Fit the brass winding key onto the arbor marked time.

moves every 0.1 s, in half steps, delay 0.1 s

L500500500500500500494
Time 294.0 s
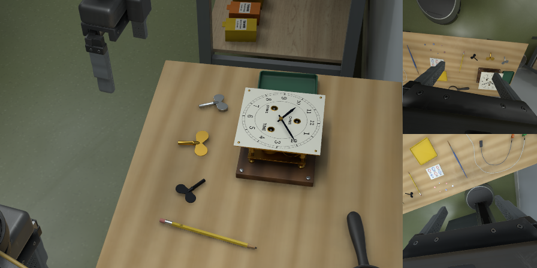C546 R450651329500600500469500405110e391568291 L467657434500600500531500595110e410578461

L505500503500512500500
L512502512500530502483
L522504521500552502500
L531510527502570502492
L536516531502582502500
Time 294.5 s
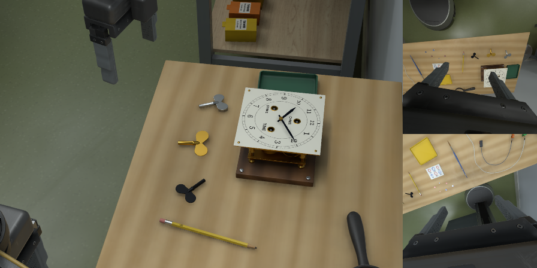C546 R450651329500600500469500405110e391568291 L469657436499600500552500585087e411578460

L536524532505586503492
L536528534505586503500
L536534534506584501493
L538538534506584501500
L536544534506584501495e531524501
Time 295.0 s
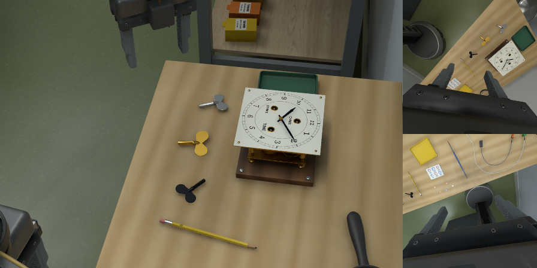C546 R450651329500600500469500405110e391568291 L478664445498600505595500532070e418578455

L538548534506584499500e530530507
L538552534506586497497
L539554536508586497500
L538556534508586497500
L540558532507584495500
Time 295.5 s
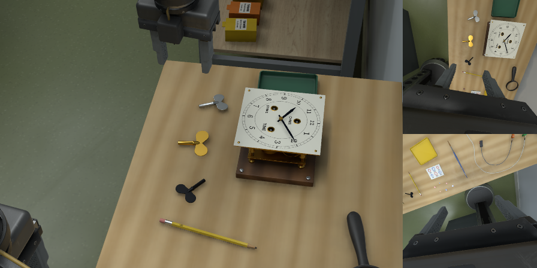C546 R450651329500600500469500405110e391568291 L487676453504599510593500462062e425583455

L539560530507584493500
L540566532507586491500
L540570532505586491500
L539580530505584491500
L541592528504584489500
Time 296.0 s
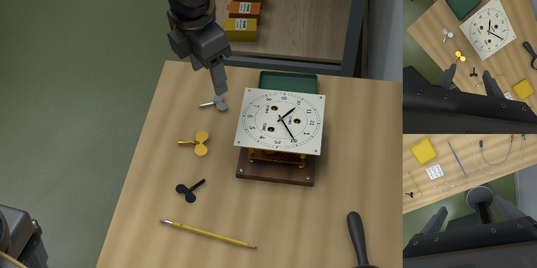C546 R450651329500600500469500405110e391568291 L497692461515599508546500411062e430591457

L535592525502574489500
L528578520500560490500
L518550511499538492500
L507522505
hold
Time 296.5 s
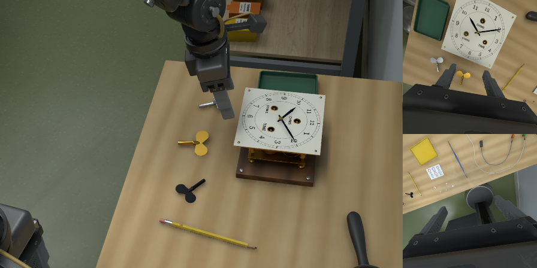C546 R450651329500600500469500405110e391568291 L504710466523597499498500400062e435604462

hold
hold
hold
hold
L468516503502502510484
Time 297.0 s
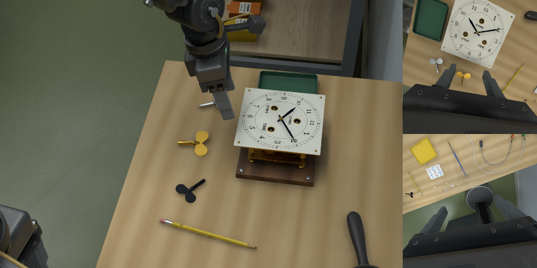C546 R450651329500600500469500405110e391568291 L504710466524597499498500400062e435604462

L439534508501506518473
L421550511502506526500
L427558510501506530469
L439570508502504536500
L454578506502502538500
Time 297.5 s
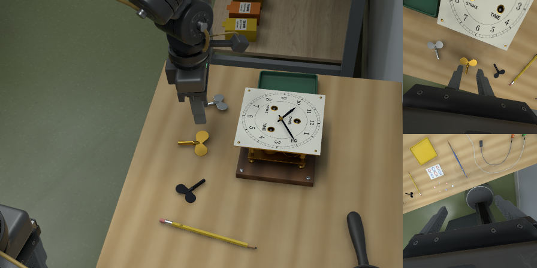C546 R449651329500600500469500405110e391568291 L490719468506600499494500400030e436606462

L472584505505500540500
L484582501504500538500
L492560499502500524500
L496534499500500510500
L498512500
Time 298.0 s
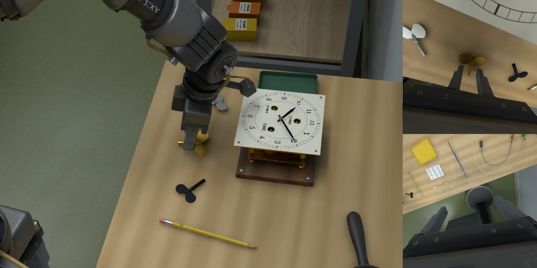C546 R450651329500600500469500405110e391568291 L484737468479598502493500400030e451623451

L498506498e507502491
hold
hold
hold
hold
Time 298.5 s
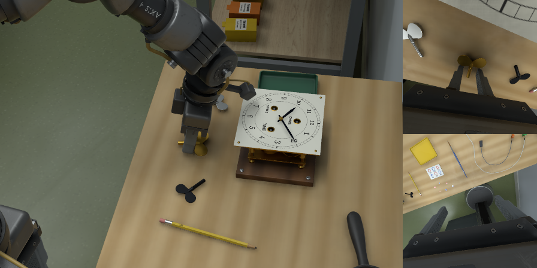C546 R450651329500600500469500405110e391568291 L484738468479598501493500400030e453624450

L498498500500500500470
L498498500
hold
hold
hold
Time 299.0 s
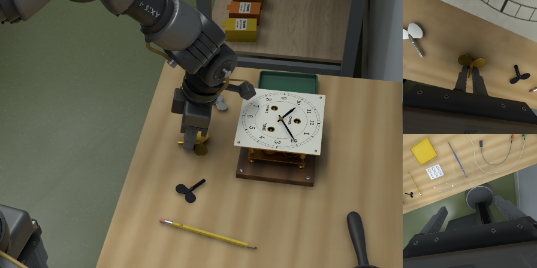C546 R450651329500600500469500405110e391568291 L484738468479598501493500400007e453624450

hold
hold
hold
L500480500499500496500
L498458500499500492500
L502430500499500480500
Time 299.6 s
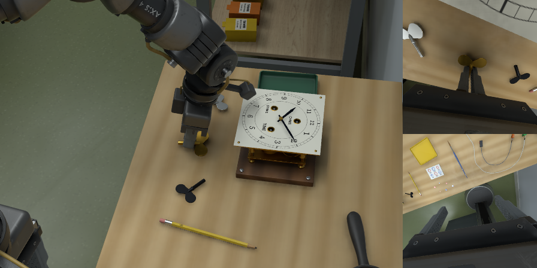C546 R450651329500600500469500405110e391568291 L484736468480598501493500400007e451620451

L504416499499498470500
L510418496499496456500
L513430494498494450500
L517446493497494446500
L521456494497492444500
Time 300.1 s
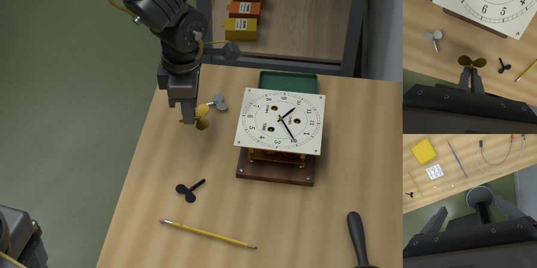C546 R450651329500600500469500405110e391568291 L486720468507600500495501400007e435605463

L525468494497492444500e417500563
L531476491499494443500
L545480488501494443500
L560482486501494443500
L574484483501494443500
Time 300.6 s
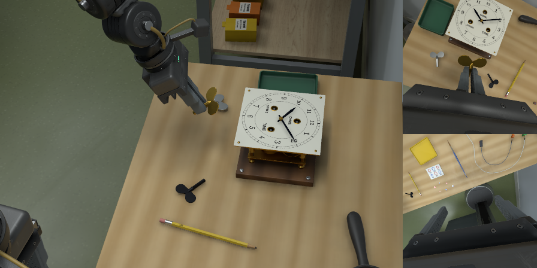C546 R450651329500600500469500405110e391568291 L493712466551586501501500400007e417606477

L580486480500496441500
R500500500 L584486480502496441500
L582486480503494443500
L570496484503494445500
L561506488503494447500
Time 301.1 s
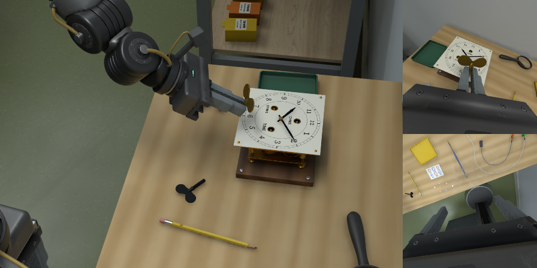C546 R450651329500600500469500405110e391568291 L513708461587550505506500400007e410640488

L547518490504494453500
L535524490504494461500
L521520490502498475500
hold
L502500498
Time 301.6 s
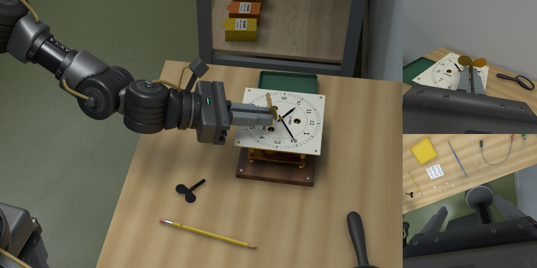C546 R450651329500600500469500405110e391568291 L522713459597522510510500400007e403676485

hold
hold
hold
hold
hold
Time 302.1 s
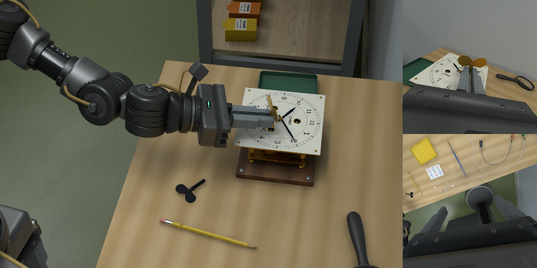C546 R450651329500600500469500405110e391568291 L523713459597521509509500400007e403677484

hold
hold
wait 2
L498506500500504500500
L496510501500508500500
L496512503500508502500
